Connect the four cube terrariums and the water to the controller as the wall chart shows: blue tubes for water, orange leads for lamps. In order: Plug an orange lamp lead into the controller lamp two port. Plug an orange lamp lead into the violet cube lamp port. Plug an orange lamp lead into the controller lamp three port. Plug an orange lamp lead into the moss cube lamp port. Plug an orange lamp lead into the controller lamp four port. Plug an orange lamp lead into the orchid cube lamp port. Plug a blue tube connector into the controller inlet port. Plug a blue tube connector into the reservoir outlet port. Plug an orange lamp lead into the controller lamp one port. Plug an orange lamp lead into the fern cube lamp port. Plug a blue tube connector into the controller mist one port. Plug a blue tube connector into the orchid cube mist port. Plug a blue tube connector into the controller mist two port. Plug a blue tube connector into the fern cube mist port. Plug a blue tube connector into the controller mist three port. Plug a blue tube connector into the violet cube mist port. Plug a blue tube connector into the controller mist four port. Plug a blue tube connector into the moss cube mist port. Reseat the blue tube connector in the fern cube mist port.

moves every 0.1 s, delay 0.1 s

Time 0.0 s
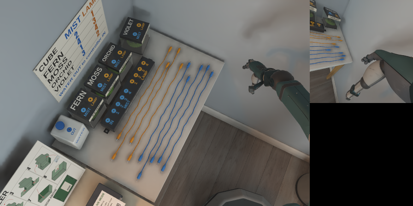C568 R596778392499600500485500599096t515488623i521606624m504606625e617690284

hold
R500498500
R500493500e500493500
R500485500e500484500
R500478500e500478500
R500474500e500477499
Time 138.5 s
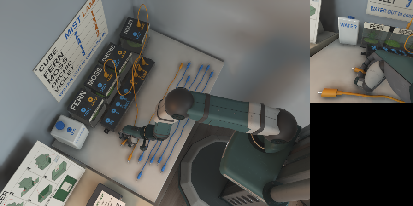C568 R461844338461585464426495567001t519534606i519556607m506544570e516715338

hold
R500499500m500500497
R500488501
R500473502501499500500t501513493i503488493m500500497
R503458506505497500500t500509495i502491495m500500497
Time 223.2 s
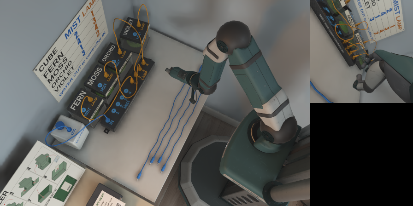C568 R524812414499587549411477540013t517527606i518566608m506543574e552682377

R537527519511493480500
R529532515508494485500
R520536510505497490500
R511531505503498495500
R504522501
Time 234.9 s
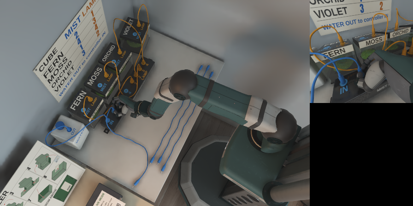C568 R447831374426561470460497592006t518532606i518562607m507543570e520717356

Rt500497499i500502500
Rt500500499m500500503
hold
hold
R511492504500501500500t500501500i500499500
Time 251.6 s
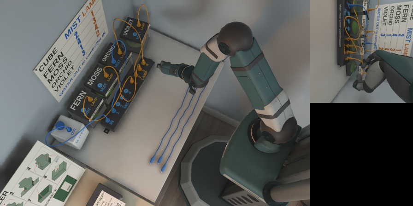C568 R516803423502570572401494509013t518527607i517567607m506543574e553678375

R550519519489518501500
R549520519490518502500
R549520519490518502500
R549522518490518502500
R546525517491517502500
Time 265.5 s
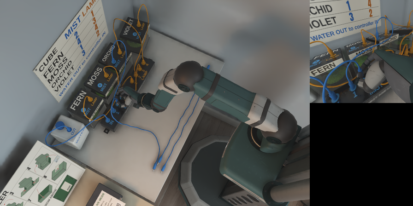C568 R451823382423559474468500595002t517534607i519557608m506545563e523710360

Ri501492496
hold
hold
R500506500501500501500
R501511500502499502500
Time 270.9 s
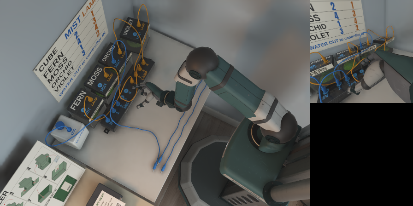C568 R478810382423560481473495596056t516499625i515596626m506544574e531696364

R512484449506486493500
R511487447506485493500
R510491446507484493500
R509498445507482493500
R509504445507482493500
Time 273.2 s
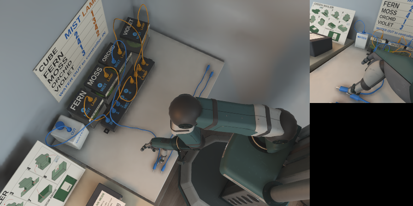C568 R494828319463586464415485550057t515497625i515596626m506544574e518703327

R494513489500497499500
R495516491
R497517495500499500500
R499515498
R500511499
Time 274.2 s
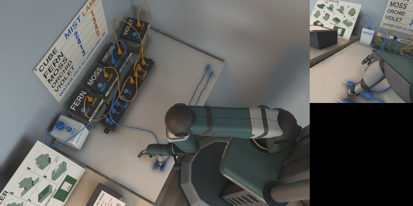C568 R491838315466586462413486547060t516495624i515596626m506544574e515712323

R484502508500502501500t499504500
R490501506t498505500
Rt497506501
R499501502501500501500t496506501
hold
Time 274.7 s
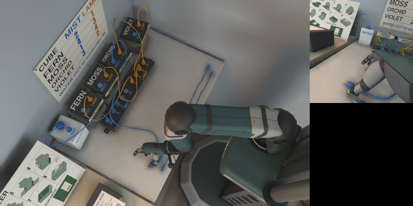C568 R486838316465586462414486549059t518495624i515596626m506544574e516711325

Rt495506501
R499501502
R499500502t496509500i500495500
R499498502t498511496i500489492
R500495502t498511491i500489491
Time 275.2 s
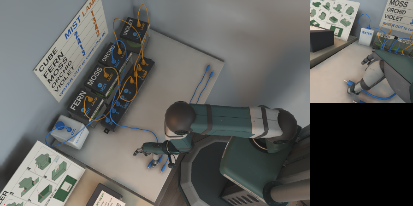C568 R486838316465586463414486549053t516500625i515593626m506544574e516711325

R501491502t500512484i500488483
R502489501500501500500t501509486i501490488
R505490502499502499500t501511490i501490492
R508492503498503498500t501510496i501491498
R510496504497503497500i501494499
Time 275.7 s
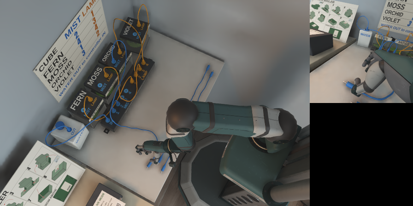C568 R487833318465586462414487550025t516518607i516574608m506544574e517707326

R511498504497504497500t501503500i501495500
R512501504497504497500i500497500
R512502504497504497500
R510502504497504498500t500503499
R509502503497503498500t500502500
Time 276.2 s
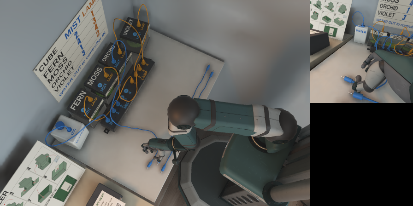C568 R493833320467585460417494556017t517523607i517567608m506544574e517705327

R507502502498502498500t500503499i501496499m500500499
R505501502499501499500t500502500i500499500m500500499
R503501501t500503499i500497499
Rt500501500i500501500m500500501
Rm500500501
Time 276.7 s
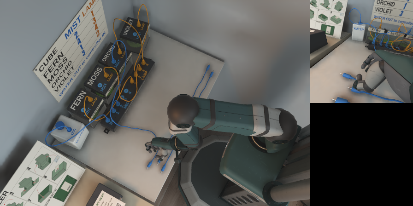C568 R496834320467585459419497559012t517528606i518565607m506544574e517706328

R500500501500501500500
hold
hold
R500499500500500500500
hold
R500500500
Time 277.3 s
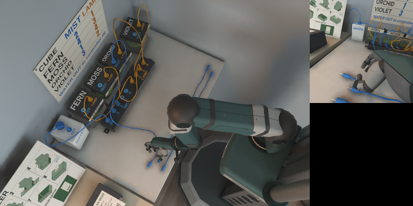C568 R496834321467585459419498559012t517528606i518566607m506544574e517706329

hold
R499500499
R498502496500499499500
R496504492500498499500
R493506487499497499500
R492508485499497499500
R492511486499497499500
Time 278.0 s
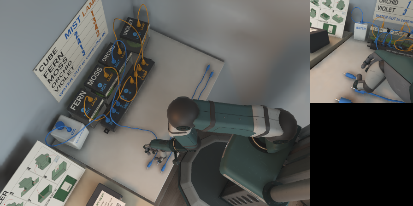C568 R494835317469585457418499557012t517528606i518566607m506544574e517706326

R494514488499497500500
R496515492
R498514496500499500500
R499510499
R500507500
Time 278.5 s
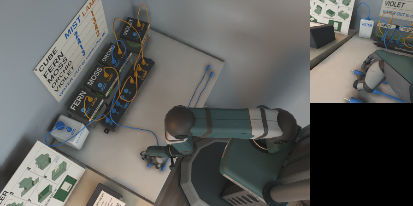C568 R491842312472585455416500554012t517528606i518566607m506544574e515713322

hold
hold
hold
Rt500504501i500496501
hold
Rt500504500i500495500
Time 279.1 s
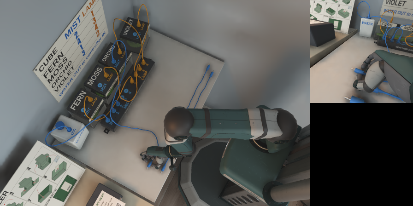C568 R491844312472585455416500553010t518529606i518565608m506544574e515715322

R501502500t500503500i501495500
R501502500i501495500
Rt499498500i500495500
Rt499496500i500495500
Rt499501499i500498499
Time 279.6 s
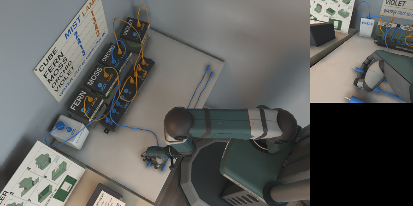C568 R491844312471585455416500553004t518532606i518558608m506544574e515715322

Rt500508497i501494497m500500497
Rt501515494i502490494
Rt501515493i502489493m500500497
Rt502515493i503487493m500500497
Ri502486492m500500497
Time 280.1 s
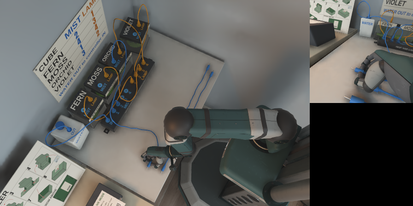C568 R491844312472585455416500553001t518534606i522557607m506544571e515715322

Rm500500497
Rm500500497
hold
Rm500500497
hold
R501494500m500500497
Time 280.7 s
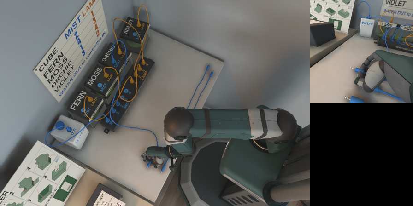C568 R491844312471585455415500553000t518535606i519556607m507544566e515715322

R500482500
R497467502502499500500t501513493i502488492m500501498
R495456505506496501500t501508496i502491495m500501498
R491451509511493502500t501506497i501494496
R486452513515490503500i499493496
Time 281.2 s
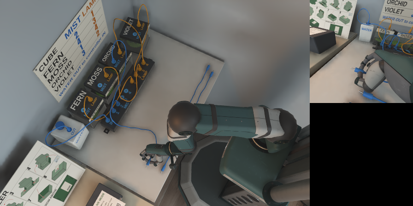C568 R490832313472586458414497551001t518534606i521556608m507545563e519702323

R483454515518488504500
R482456516520487504500
R482457516520487504500i500493496
R483458516520487503500
R482458516521487503500
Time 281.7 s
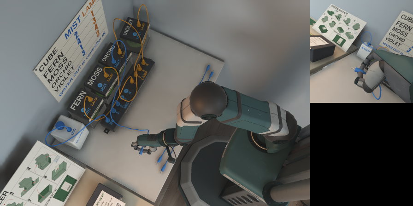C568 R482808322472594481407478528001t518534606i519556608m507545562e532678327

R482459517521487503500
R480465518521488503500t501507497
R476473520521489503500t501508496i502491495m500500501
R470483522521489502500t500507497i501493496
R466492524522490502500t501508496i502491495
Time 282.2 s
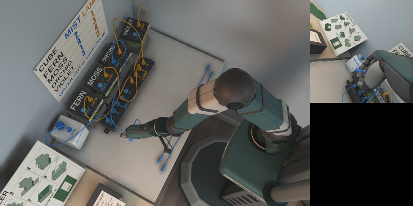C568 R471789332467594511406467495001t519534606i519556608m507545562e545665329

R463499526522490502500t501510495i502490494
R462503527522490502500t501512494i502489493
R462504528522491502500t501513493i502487492
R462503528523491502500t502514492i503486491
R462503527523491501500
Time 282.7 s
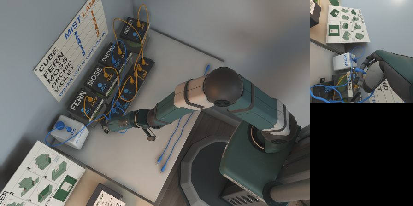C568 R451787346459582540410472465001t518534606i520556608m507545563e538672333

R462504527523491501500
R462505527523491500500
R462505527523492500500
R462508525520493500500
R464513520515495501500
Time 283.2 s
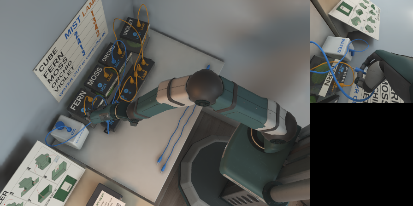C568 R429788361450560562418491443001t519535606i519556608m507545563e528684338

R470515514510497501500
R479514508
R488509503
R494505500500500500500t501513493i503487492
R497503499t501508496i502491495m500500499
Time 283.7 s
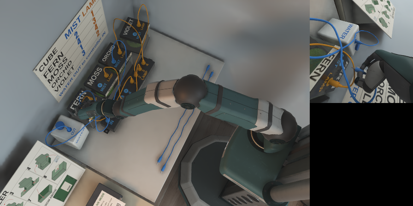C568 R415794368446549568421500438001t519535606i519556608m507545563e521698341

R499501499t500506498i501494497
hold
hold
hold
hold
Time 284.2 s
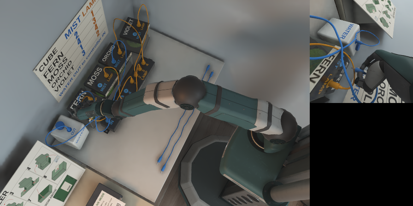C568 R415795368446549568422500438001t518534606i519556608m507545562e521699340

hold
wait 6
R500504500500500501500
R500509500500500503500
R501514500501500504500
R501515500501500504500
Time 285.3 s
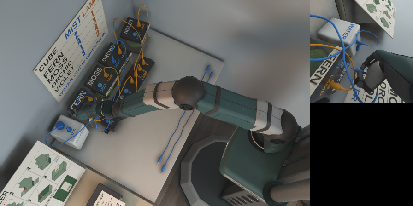C568 R415796368445548568421498438001t518534606i519556608m507545562e520700341

R500513500500500503500
R500510500500500502500
R500507500
R500505500
R500504500
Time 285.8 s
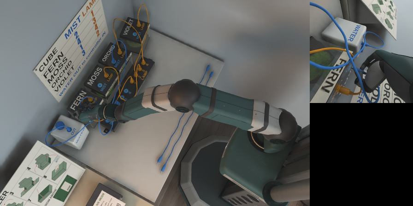C568 R415802368443545569422495438001t518534606i519556608m507545562e518706341

R500504500
R500505500
R500506500t501509496i502491496m500500501
Rt501511495i502489494
Rt502512494i502488493
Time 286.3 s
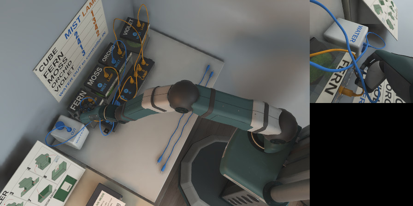C568 R415804368443545569422495438001t517534606i519556608m507545562e518708341

Rt502514493i502487492
Rt503515492i503485491
Rt502516491i500484490
hold
hold
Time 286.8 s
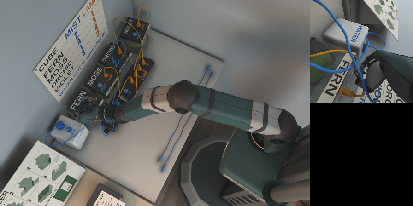C568 R415804367443545569422495438001t516535606i519556608m507545563e518708341

hold
R501504500t504517490i504483489
R501506501t504518489i504482488
R501508501
R500509501
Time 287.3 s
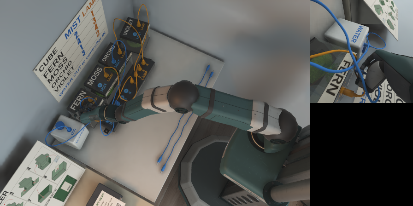C568 R415805368443545569422495438001t516535606i519556608m507545563e518708341

R501509500
R501510500
R500510501
R500511501
R501512501
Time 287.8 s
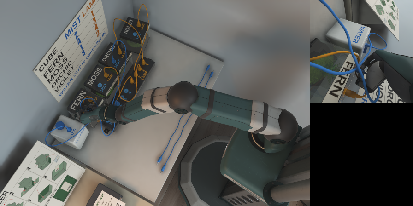C568 R415806368443545569422494438000t515535606i519556608m507545563e517710341

R501512501
hold
hold
hold
R501512501
hold
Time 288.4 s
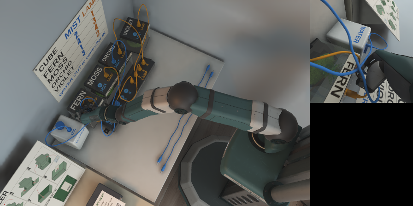C568 R415807368443545569422494438000t515535605i518556608m507545563e517711341

R500513501500500499500
R500513501
hold
hold
hold
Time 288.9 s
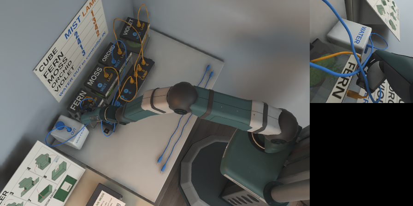C568 R415808368443544569422494438000t514535605i519556608m507545563e517711341

R501504501t505516492i503484490
R501497501t504506497i501495495m500499505
R500496501t503496501i499507499m500498508
Rt502491501i499512499m500500506
Rt501490501i498512500m500500504
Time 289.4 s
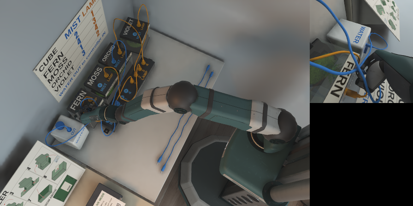C568 R415807368443545569421495438003t516533606i518559607m507543569e517710341

Rt501492501i499507501m500500505
Rt500498500
hold
Ri500499500
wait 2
R508494491500499500500t500502499i500498499
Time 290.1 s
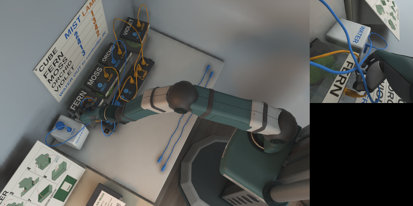C568 R415806368443545569421495438015t517525607i517568608m507543574e517709341

R516488481500498500500t501504499i501496499m500500498
R524481472500496500500t500501499i500498499m500500499
R529477469500496500500t500503499i500496499m500500498
R534474470500496500500t500499501i500501501m500500501
R537474476500497500500
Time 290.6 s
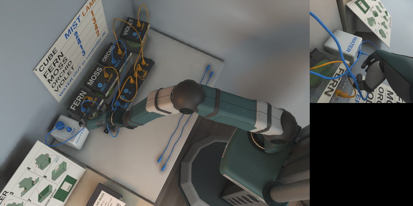C568 R424799357440545566425495435011t517528605i518565607m507543573e521698337

R542481492499500499500
R546489507498503498500
R548497519498506498500
R547502525498507498500
R547505528497508497500
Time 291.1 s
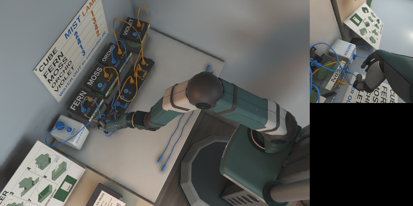C568 R447791355441547566424495436012t517527606i518566608m507543574e530682336

R546507528497509497500
R546506528497509498500
R547507528497510498500
R546506529496510497500
R546506529497511497500
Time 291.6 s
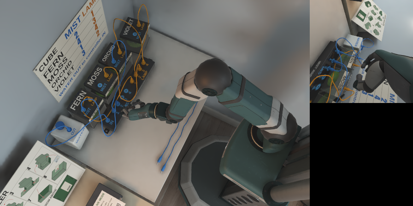C568 R471794369454553571415495448012t517527607i518566608m507543574e535677344

R546506528497511498500
R546506528497512498500
R545507528497512498500
R546508528497513498500
R546509528496513498500
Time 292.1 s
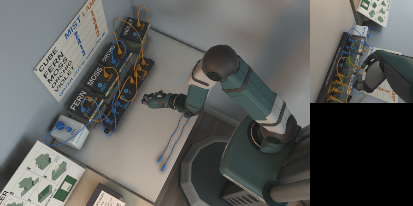C568 R495798383470560575406496466012t517527607i518566608m507543574e540676354

R545510528496514498500
R543512530496514499500
R541513532497515499500
R542513531497515499500
R545514528496515499500
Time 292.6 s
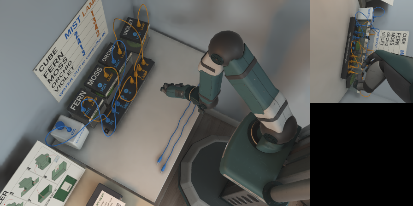C568 R518804398491566575400496491012t517527607i518566608m507543574e546679368

R547514526496516499500
R547514525496516499500
R547514525496516500500
R548514525497516500500
R547514525497516500500
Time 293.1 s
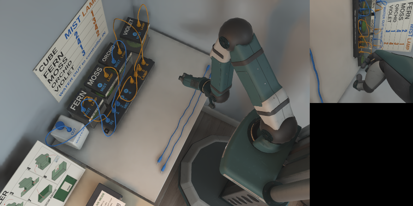C568 R542811411512571569402498520012t517527607i518566608m507543574e556684383

R546514526496516500500
R544516527496516500500
R542520525497515500500
R534527520497512500500
R524531514498508500500
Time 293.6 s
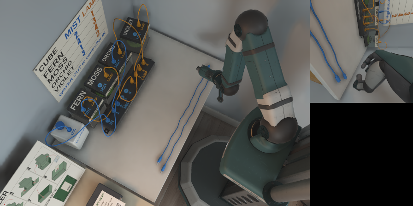C568 R565820424530575558411499546012t517527607i518566608m507543574e571691396

R513527507499504500500
R505521502500502500500
R501512501
R500506500
hold
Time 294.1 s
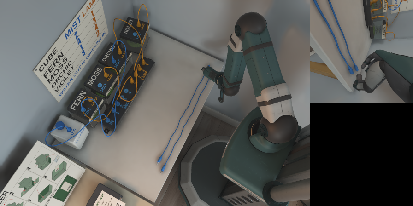C568 R572833428534577554415500553012t517527607i518566608m507543574e575703403

R500500500
hold
hold
hold
R501504502501501501500t500502499i500498499
R502508504502502503500t500504498i500496498m500500498
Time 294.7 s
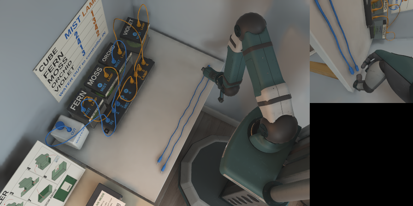C568 R572833428534576555415500553012t517527606i518566608m507543574e575703403

R502513505502503503500t500502499i500498499m499500500
R502517504501502502500t500504499i500497499m500500498
R501517502501501501500t500498501i500501501m500500501
R500514501501501501500t500499501
R500510501
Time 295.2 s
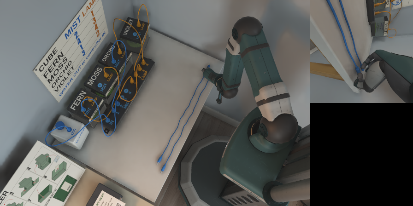C568 R572841430533576555418495556008t517530606i518563607m506543573e575712406

R500507500
hold
hold
hold
Rt501500501
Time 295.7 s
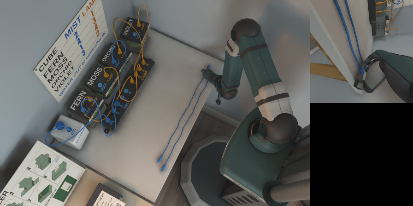C568 R572843430533576555418495557009t517530606i518564607m506543574e575715406

hold
Rt501504501i500495501
Rt501505500i500495500
Ri500495500
Ri501494500
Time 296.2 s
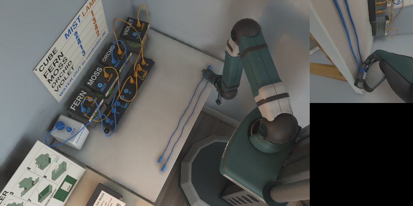C568 R572843430533577555418495557004t517533606i518561608m506543574e575715406

hold
Rt501499499i501497498
Rt501507496i502491495m500500498
Rt502513493i503486491m500500497
Rt502515493i503485492m500500497
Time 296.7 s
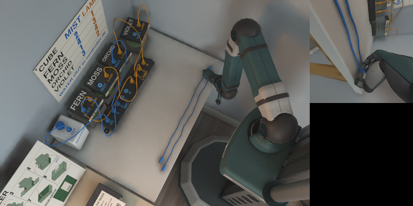C568 R572843431533576555418495557002t518534605i519558607m506543573e575715406

Ri503485491m500500497
Rm500500497
Rt502515492m500500497
Rm500500497
R500494500
R500481500i504484490m500500497
